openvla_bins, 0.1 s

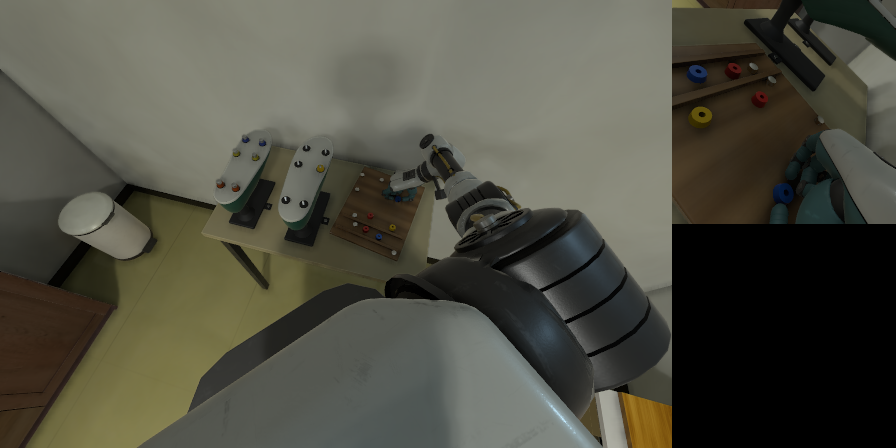R 210 -83 931, 0 48 88, -99 -10 5, 15, tips 17 26 107, 17 68 108, 6 43 74, -10 40 66, -21 39 60. Base. Head -33 61. Camera 785, 0 -48 -88

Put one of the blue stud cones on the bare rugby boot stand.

128 128 128 128 128 128 19 128 128 128 128 128 128 128 128 128 128 128 128 128 128 128 128 128 128 128 128
